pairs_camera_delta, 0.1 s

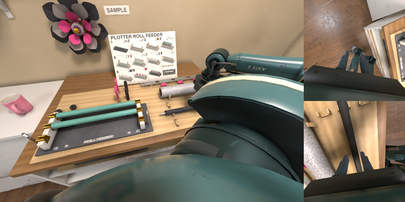R 228 1 529, 0 70 71, 24 69 -68, 36. L -447 245 101, 0 70 71, 42 -64 64, 32. Base. Head -45 45. Camera 1296, 0 -71 -71

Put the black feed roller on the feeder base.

R: position x=+0 y=+11 z=+10 | base forward=+0 left=+0 turn_left=+0.0 | head pan=+0.1 tilt=+0.0
